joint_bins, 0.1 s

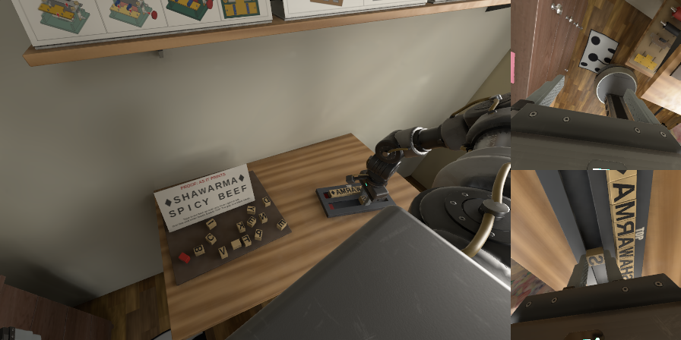R joints 77 84 -127 88 -41 -7 -151, 278 -682 41, 0 -13 -99, 90 -42 6, 29. L joints -59 140 26 128 -42 -5 163, 398 345 204, 0 0 -100, 0 -100 0, 110. Torso joints 849. Base. Head -35 47. Camera 114 -45 744, 56 -39 -73, -57 -82 0

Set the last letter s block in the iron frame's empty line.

128 126 128 126 125 129 128 44 128 128 128 129 128 127 128 255 128 128 128 128 128 128
